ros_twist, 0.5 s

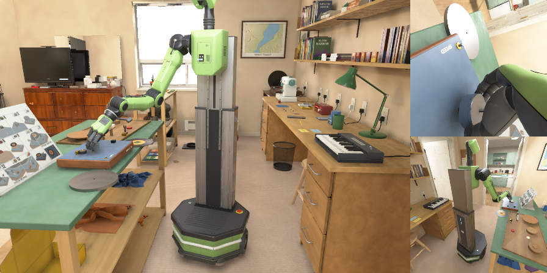R 626 -369 86, 16 -55 -82, 96 28 0, 51, tips 15 13 124, 24 79 125, 6 79 126, -10 43 56. Base. Camera 1643 530 475, -91 -32 -27, -33 94 0

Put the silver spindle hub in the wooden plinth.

twist: {linear: {x: 0.000, y: 0.000, z: -0.012}, angular: {x: 0.00, y: 0.00, z: 0.00}}
gripper: {position: 0.036}
thumb: {thumb_x: 0.000, thumb_y: 0.000, thumb_z: 0.000}
index: {index_x: 0.000, index_y: 0.000, index_z: 0.000}
middle: {middle_x: 0.000, middle_y: 0.000, middle_z: 0.000}
ring: {ring_x: 0.000, ring_y: 0.000, ring_z: 0.000}
cmd_vel: {linear: {x: 0.000, y: 0.000}, angular: {z: 0.000}}
